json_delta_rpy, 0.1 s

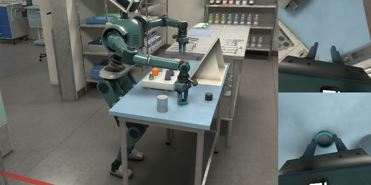R 547 -377 16, 0 0 -100, -26 -97 0, 57. L 361 318 115, 0 -1 -100, -71 71 -1, 43. Base. Camera 918 -1915 728, -36 85 -38, 93 37 -3

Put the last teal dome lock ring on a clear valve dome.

{"right": {"position": {"x": -3.2, "y": 4.5, "z": 10.9}, "rotation": {"roll": 0.0, "pitch": 0.0, "yaw": 3.8}, "grip": 0.48}}
